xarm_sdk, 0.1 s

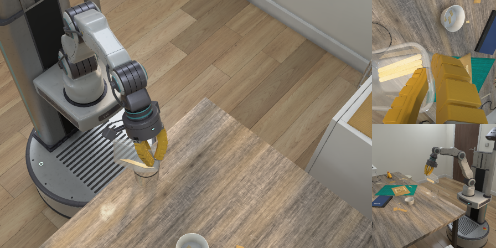R 545 -146 271, 39 -12 -91, 91 -12 40, 5. Camera 963 -541 1352, -34 41 -85, 74 67 4
arm.set_servo_cartesian([545.0, -146.5, 271.3, 156.4, 3.5, 81.1])
arm.set_gripper_position(45)

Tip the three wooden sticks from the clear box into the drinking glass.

arm.set_servo_cartesian([564.7, -181.9, 265.3, 147.3, 5.0, 77.4])
arm.set_gripper_position(0)
